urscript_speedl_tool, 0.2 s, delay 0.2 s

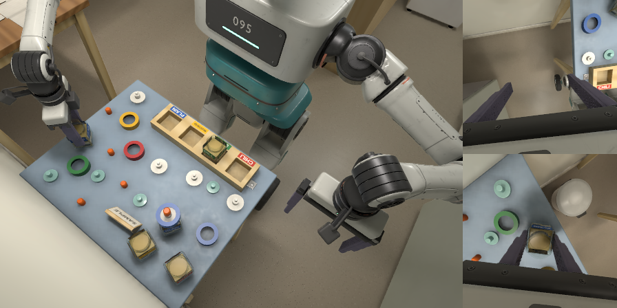R -373 749 442, 0 100 0, -24 0 97, 54. L 239 616 155, 0 100 0, -80 0 60, 128. Base. Camera 800, 8 88 46, 100 -9 0

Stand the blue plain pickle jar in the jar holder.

speedl(in_tool([-0.207, -0.016, -0.068, -0.01, -0.02, -0.53]), a=5) # right
rq_move(166) # right
speedl(in_tool([0.000, 0.000, 0.000, 0.00, 0.00, 0.00]), a=5) # left
rq_move(0) # left
set_base([0.000, 0.000, 0.00])
